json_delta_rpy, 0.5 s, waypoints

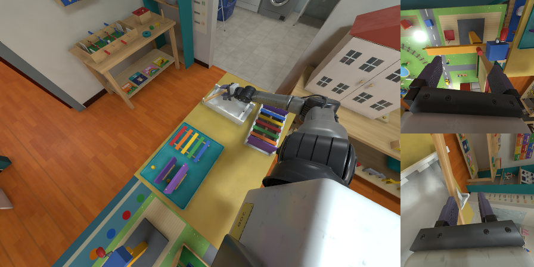R 407 -659 132, 88 -15 -45, 43 -19 88, 42. L 349 384 329, 8 -5 -100, -28 -96 2, 94. Base. Head -57 64. Camera 193 -51 794, 24 -36 -90, -84 -55 0

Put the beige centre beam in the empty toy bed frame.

{"right": {"position": {"x": 8.6, "y": -27.6, "z": 3.3}, "rotation": {"roll": 10.7, "pitch": 30.8, "yaw": -2.2}, "grip": 0.38}, "left": {"position": {"x": 0.1, "y": -0.3, "z": 0.0}}, "base": {"forward": 0.1, "left": 0.0, "turn_left": 0.0}, "head": {"pan": 0.1, "tilt": 0.0}}
